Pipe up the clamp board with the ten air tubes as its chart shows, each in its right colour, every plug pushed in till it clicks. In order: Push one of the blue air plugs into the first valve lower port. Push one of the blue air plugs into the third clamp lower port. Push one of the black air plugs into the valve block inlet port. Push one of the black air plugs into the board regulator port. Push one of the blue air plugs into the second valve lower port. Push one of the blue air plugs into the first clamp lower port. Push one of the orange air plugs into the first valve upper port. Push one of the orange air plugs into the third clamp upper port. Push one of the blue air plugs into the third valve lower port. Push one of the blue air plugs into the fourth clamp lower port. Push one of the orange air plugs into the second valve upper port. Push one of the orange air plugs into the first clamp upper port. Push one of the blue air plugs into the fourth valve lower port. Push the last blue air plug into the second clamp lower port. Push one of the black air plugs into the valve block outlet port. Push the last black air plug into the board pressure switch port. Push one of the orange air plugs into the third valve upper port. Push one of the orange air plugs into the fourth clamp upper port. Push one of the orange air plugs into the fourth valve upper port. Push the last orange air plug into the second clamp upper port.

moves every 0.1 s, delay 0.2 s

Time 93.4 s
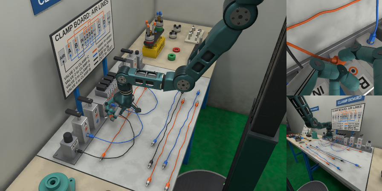C540 R462729481447581475425442468023t500529604i514508636m487507636e543666475

R507492521501518497500
R507492520500518497500
R506493520500518497500
R506494520500517496500
R505495519501517496500
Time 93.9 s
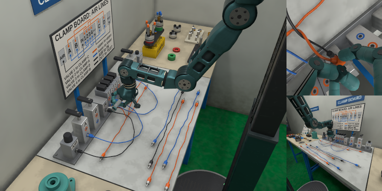C540 R466725493447584493416446494023t500529604i514508636m487507636e545667476

R504496518501518496500
R503499516500518496500
R502501514500517496500
R501503510500514496500
R500504506500511496500
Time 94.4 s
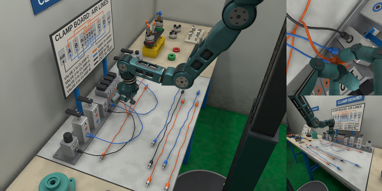C540 R468723503454588510415452522023t500529604i514508636m487507636e542666479

R499506503500506497500
R499507502499502497500
R499505501
hold
hold
